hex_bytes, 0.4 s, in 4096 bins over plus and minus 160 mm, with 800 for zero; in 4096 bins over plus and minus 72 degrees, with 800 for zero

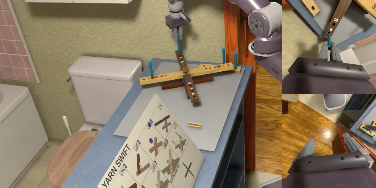R 589 767 1627, 0 100 0, -96 0 -30, 94. L 37 897 1733, -5 99 11, -93 0 -36, 13. Base. Camera 1078, -9 57 82, 99 16 0

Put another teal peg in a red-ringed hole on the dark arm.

8008008008008008000008047FD820800800800FEE800800800
